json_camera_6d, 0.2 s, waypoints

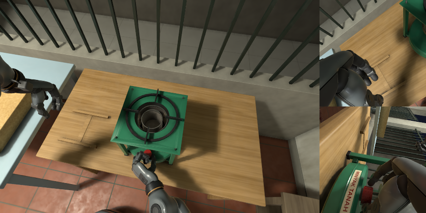R -55 204 698, 19 -53 83, -93 -36 -2, 21, tips 16 20 123, 26 72 125, 6 44 72, -13 40 64. L -361 13 552, -3 82 58, -16 57 -81, 29, tips 17 -24 124, 26 -69 125, 6 -69 125, -13 -40 66. Base. Camera 1520, 1 -49 -87
{"right": {"position": [-0.055, 0.204, 0.698], "rotation": [-0.304, 0.768, 0.564, -0.933, -0.359, -0.016], "gripper": 0.021, "thumb": [0.016, 0.020, 0.123], "index": [0.026, 0.072, 0.125], "middle": [0.006, 0.044, 0.072], "ring": [-0.013, 0.040, 0.064]}, "left": {"position": [-0.361, 0.013, 0.552], "rotation": [0.987, 0.117, -0.115, -0.161, 0.567, -0.808], "gripper": 0.029, "thumb": [0.017, -0.024, 0.124], "index": [0.026, -0.069, 0.125], "middle": [0.006, -0.069, 0.125], "ring": [-0.013, -0.040, 0.066]}, "base": [0.000, 0.000, 0.000]}

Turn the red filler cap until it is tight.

{"right": {"position": [-0.053, 0.204, 0.698], "rotation": [-0.280, 0.783, 0.555, -0.950, -0.309, -0.044], "gripper": 0.022, "thumb": [0.017, 0.020, 0.123], "index": [0.026, 0.073, 0.125], "middle": [0.006, 0.043, 0.073], "ring": [-0.013, 0.040, 0.066]}, "left": {"position": [-0.361, 0.011, 0.552], "rotation": [0.986, 0.117, -0.115, -0.161, 0.568, -0.807], "gripper": 0.029, "thumb": [0.017, -0.024, 0.124], "index": [0.026, -0.069, 0.125], "middle": [0.006, -0.070, 0.124], "ring": [-0.013, -0.040, 0.066]}, "base": [0.000, 0.000, 0.000]}
